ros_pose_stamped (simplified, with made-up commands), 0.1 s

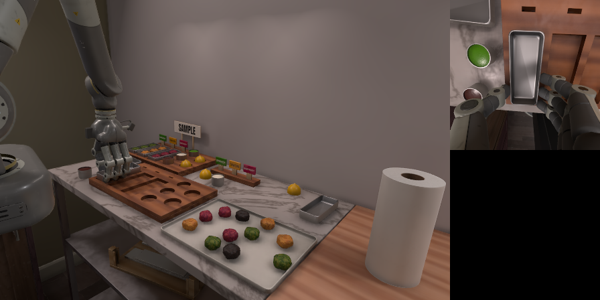R 379 301 47, -2 2 -100, 18 -98 -3, 53, tips 0 -40 176, 30 35 177, 0 36 178, -30 37 178. Base. Camera 85 -621 392, 63 73 -28, 76 -65 3
pose: {position: {x: 0.3788, y: 0.3011, z: 0.0471}, orientation: {x: -0.996, y: -0.089, z: 0.011, w: 0.013}}
gripper: {position: 0.0526}
thumb: {thumb_x: 0.0000, thumb_y: -0.0399, thumb_z: 0.1760}
index: {index_x: 0.0303, index_y: 0.0354, index_z: 0.1774}
middle: {middle_x: 0.0000, middle_y: 0.0360, middle_z: 0.1779}
ring: {ring_x: -0.0303, ring_y: 0.0365, ring_z: 0.1777}
base: {forward: 0.0000, left: 0.0000, turn_left: 0.000}

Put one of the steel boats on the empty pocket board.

pose: {position: {x: 0.3788, y: 0.3013, z: 0.0479}, orientation: {x: -0.996, y: -0.089, z: 0.013, w: 0.014}}
gripper: {position: 0.0556}
thumb: {thumb_x: 0.0000, thumb_y: -0.0408, thumb_z: 0.1759}
index: {index_x: 0.0303, index_y: 0.0372, index_z: 0.1774}
middle: {middle_x: 0.0000, middle_y: 0.0377, middle_z: 0.1779}
ring: {ring_x: -0.0303, ring_y: 0.0380, ring_z: 0.1777}
base: {forward: 0.0002, left: 0.0000, turn_left: 0.000}
